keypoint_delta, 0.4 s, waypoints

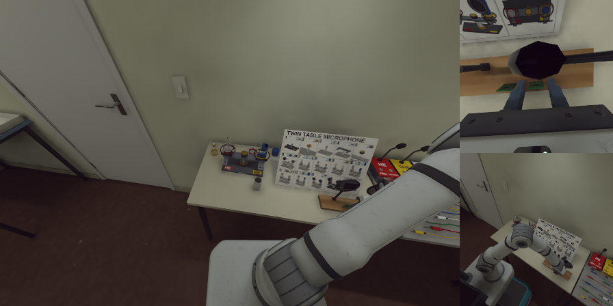R 596 697 317, 4 97 26, 99 0 -16, 39. Base. Camera 739, 0 72 69, 100 0 0

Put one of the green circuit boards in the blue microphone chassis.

R500500500518500497482500503 B500500500
